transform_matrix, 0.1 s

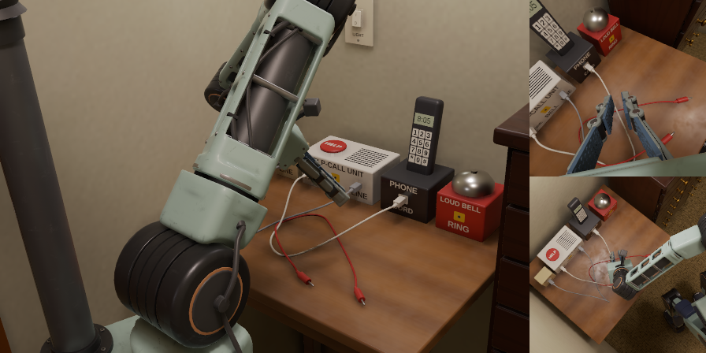R 434 347 126, 59 -19 -79, -30 -95 0, 18. Camera -122 -553 707, 37 81 -46, 89 -45 -7
matrix: 0.751 -0.302 0.587 0.434 -0.238 -0.953 -0.186 0.347 0.615 0.001 -0.788 0.126; gripper: 0.018

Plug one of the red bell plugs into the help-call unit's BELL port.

matrix: 0.699 -0.463 0.545 0.412 -0.365 -0.886 -0.285 0.348 0.615 0.001 -0.788 0.124
